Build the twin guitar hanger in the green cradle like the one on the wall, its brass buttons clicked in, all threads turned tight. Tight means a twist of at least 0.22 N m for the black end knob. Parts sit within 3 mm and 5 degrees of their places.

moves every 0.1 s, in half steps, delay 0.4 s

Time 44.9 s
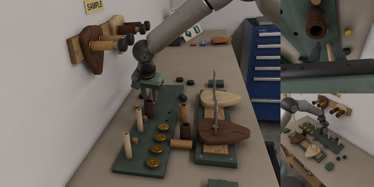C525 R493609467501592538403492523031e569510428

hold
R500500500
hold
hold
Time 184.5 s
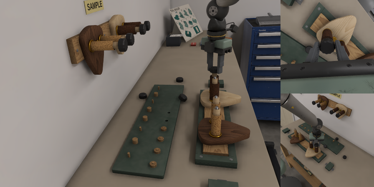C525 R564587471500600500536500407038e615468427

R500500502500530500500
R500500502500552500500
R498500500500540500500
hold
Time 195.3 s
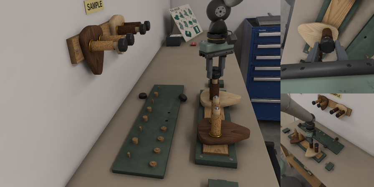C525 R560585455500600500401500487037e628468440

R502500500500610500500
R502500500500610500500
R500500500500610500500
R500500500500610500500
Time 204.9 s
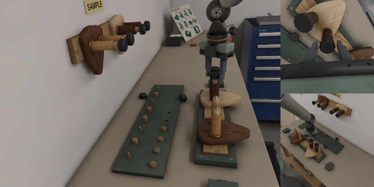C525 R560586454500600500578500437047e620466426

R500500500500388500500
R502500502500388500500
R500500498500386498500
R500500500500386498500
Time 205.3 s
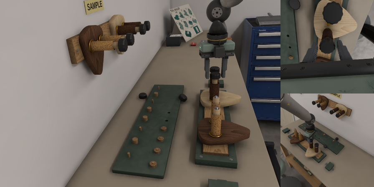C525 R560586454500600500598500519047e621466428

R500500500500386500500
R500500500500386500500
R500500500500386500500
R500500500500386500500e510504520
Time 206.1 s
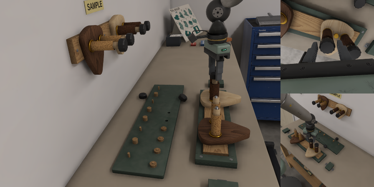C525 R560586454500600500464500593047e624467433

R500500500500386500500
R500500500500388500500e514508532
R500500500500388500500
R500500500500386500500
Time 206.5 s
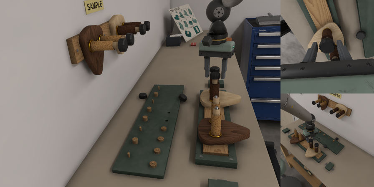C525 R560586454500600500406500533047e626468437

R500500500500386500500
R500500500500392500500
R500502500500410500500
R500502500500438500483
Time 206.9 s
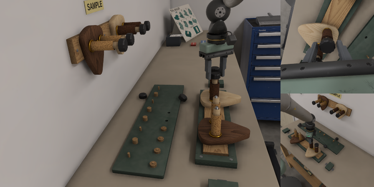C525 R560586454500600500409500458047e628469443

R500500500498486500500
R500500500498534500500
R500500500500576500500
R500500500500602500492
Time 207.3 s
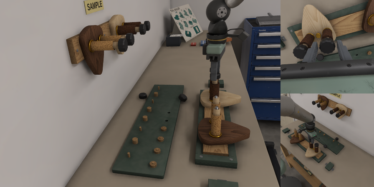C525 R560586454500600500465500406037e632473453

R500500500500612500500
R500500500500614500500
R500500500500614500500
R500500500500614500500
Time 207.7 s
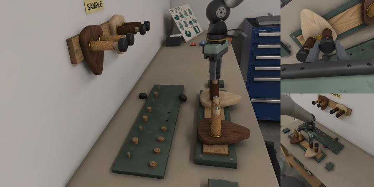C525 R560586454500600500425500434037e629470447

R500500500500614500500
R500500500500614500500e494496480
R500500500500612500500
R500500500500612500500
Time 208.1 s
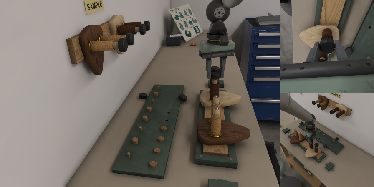C525 R560586454500600500401500515037e626468438

R500500500500614500500
R500500500500614500500
R500500500500612500500
R500500500500614500500
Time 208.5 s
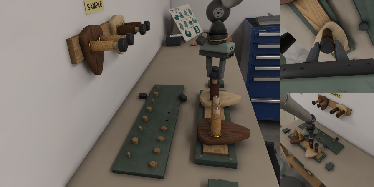C525 R560586454500600500448500585037e624467434

R500500500500614500500
R500500500500614500500
R500500500500614500500
R500500500500612500500e498500498
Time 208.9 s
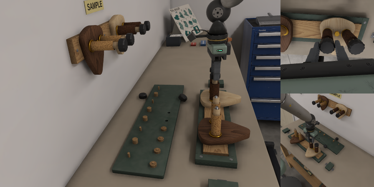C525 R560586454500600500532500595037e622467430

R500500500500614500500
R500500500500614500500
R500500500500614500500
R500500500500614500500
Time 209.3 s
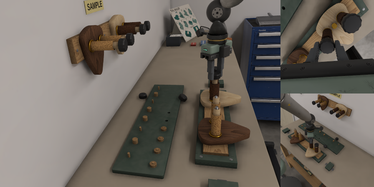C525 R560586454500600500593500536037e621466429

R500500500500614500500
R500500500500614500500
R500500500500614500500
R500500500500610500500
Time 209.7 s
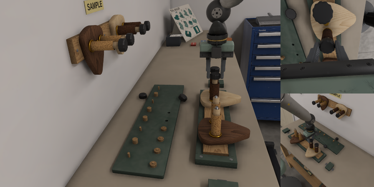C525 R560586454500600500588500452037e620466427

R500500500500590500500
R500500500500564500500
R500500500500536500500
hold
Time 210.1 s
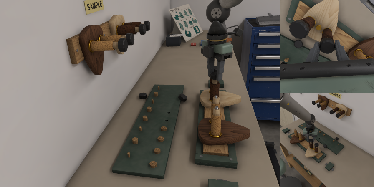C525 R560586454500600500520500402037e619466425

hold
R500500500500478500510
R500500500500452500500
R500500500500424500500
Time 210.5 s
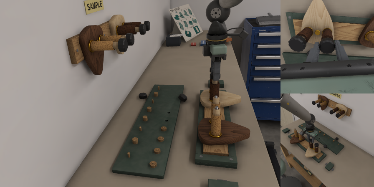C525 R560586454500600500489500401037e619466424

R500500500500400500500
R502500500500390500500e508500514
R500500500498388500500
R500500502498388500500
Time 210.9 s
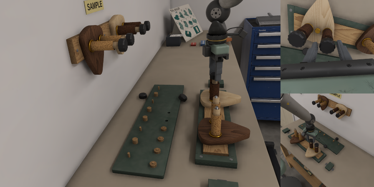C525 R560586454500600500524500403047e619466425

R500500500500388500500
R500500498500388500500
R500500500500388500500
R500500500500388500500
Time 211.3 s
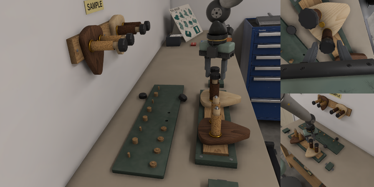C525 R560586454500600500583500445047e620466427

R500500500500388500500
R500500500500388500500
R500500500500388500500
R500500500500388500500e508502516
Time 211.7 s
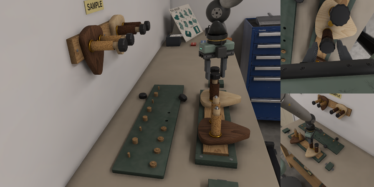C525 R560586454500600500593500537047e621466429

R500500500500388500500
R500500502500388500500
R500500500500388500500
R500500500500388500500
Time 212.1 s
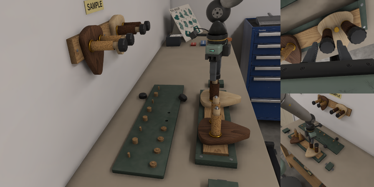C525 R560586454500600500532500595047e622467431

R500500500500388500500
R500500498500388500500e512504522
R500500500500388500500
R500500502500388500500
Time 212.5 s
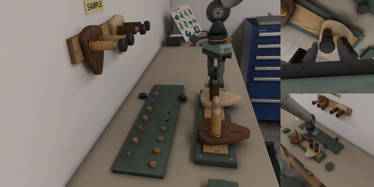C525 R560586455500600500449500586047e624467434

R500500500500388500500
R500500498500388500500
R500500500500388500500e517512536
R500500500500390500500
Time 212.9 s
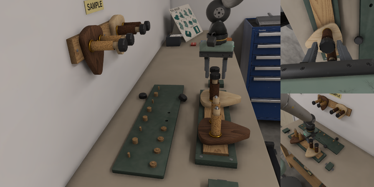C525 R560586454500600500402500517047e626468439

R500500500500394500500
R500500500500410500500
R500502500498438500484
R500500500498488500500
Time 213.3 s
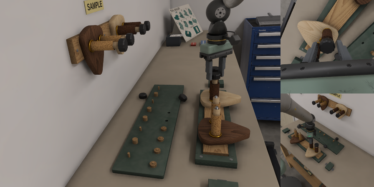C525 R560586454500600500416500445047e628470444

R500500500500534500500
R500500500500574500500
R500500500500600500500
R500500500500612500500
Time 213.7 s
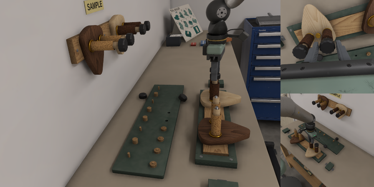C525 R560586454500600500457500410037e632473452

R500500500500614500490
R500500500500612500500
R500500500500612500500
R500500500500612500500
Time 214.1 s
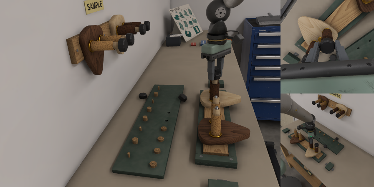C525 R560586454500600500409500458037e628470443

R500500500500612498500
R500500500500612498500
R500500500500612498500
R500500500500612498500e494498492
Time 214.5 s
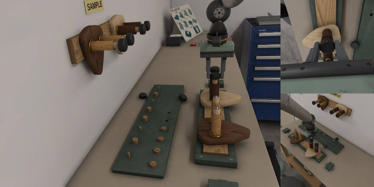C525 R560587454500600500405500532037e626468438

R500500500500612498500
R500500500500610500500
R500500500500612500500
R500500500498612500500
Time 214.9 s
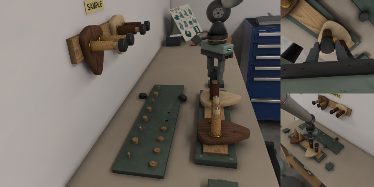C525 R560587454500600500473500596037e623467433

R500500500498612500500
R500500500498612500500
R500500500498612500500
R500500500498612500500
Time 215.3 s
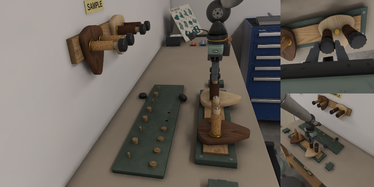C525 R560587454500600500555500584037e622467430

R500500500500614500500
R500500500500612500500
R500500500500612500500
R500500500500612500500e500498498
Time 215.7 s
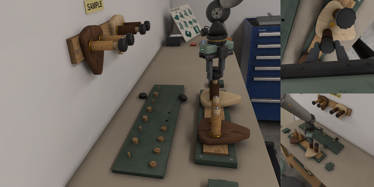C525 R560587454500600500599500513037e620467428

R500500500500612500500
R500500500500612500500
R500500500500608500500
R500500500500590500500
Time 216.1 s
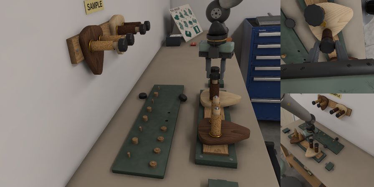C525 R560587454500600500575500433037e620466426

R500500500500566500500
R500500500500536500500
hold
hold
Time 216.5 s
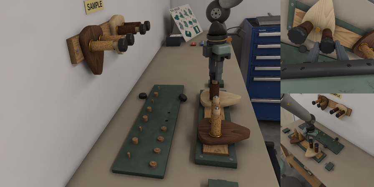C525 R560587454500600500506500400037e619466425

R500500500500478500510
R500500500500452500500
R500500500500426500500
R500500500500404500500
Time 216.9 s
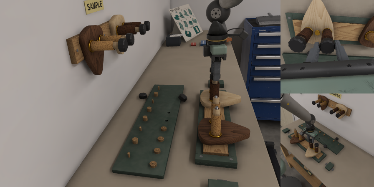C525 R560587454500600500490500401037e619466424

R500500500500394500500
R500500500500392500500
R500500500500390500500
R500500500500390500500e508500514
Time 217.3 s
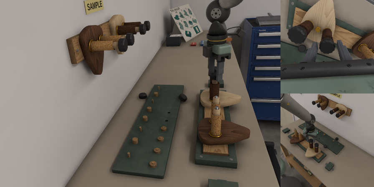C525 R560587454500600500542500409047e619466425

R500500500500392500500
R500500502500392500500
R500500500500392500500
R500500500500392500500
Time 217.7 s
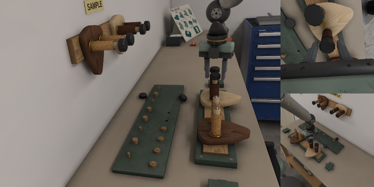C525 R560587454500600500596500471047e620466427

R500500500500392500500
R500500500500392500500
R500500500500392500500
R500500500500392500500
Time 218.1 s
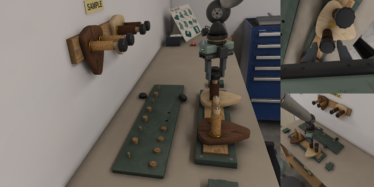C525 R560587454500600500591500541047e621466429

R500500500500392500500e508504518
R500500500500392500500
R500500500500392500500
R500500498500396500500
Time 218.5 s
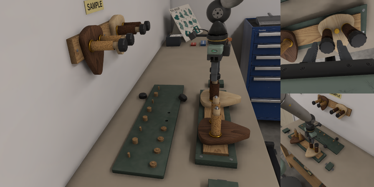C525 R560587454500600500521500598047e622467431

R500500500500412500500
R500500502500438500483
R500500500500486500500
R500500500500534500500
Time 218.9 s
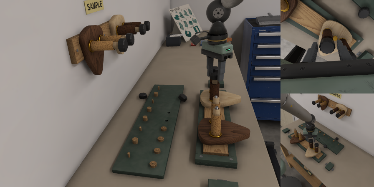C525 R560587454500600500443500582047e624467434

R500500500500572500500
R500500500500596500500
R500500500500604500491
R500500500500604500500
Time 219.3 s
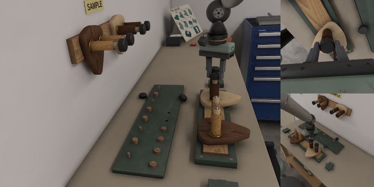C525 R560587454500600500428500569037e624467435

R500500500500604500500
R500500500500606500500
R500500500500606500500e496500498
R500500500500606500500
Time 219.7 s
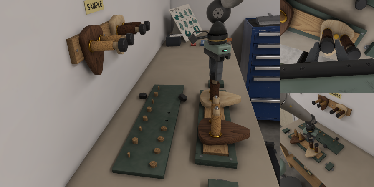C525 R560587454500600500502500600037e623467431

R500502500500606500500
R500502500500604500500
R500502500498606500500
R500502500498606500500
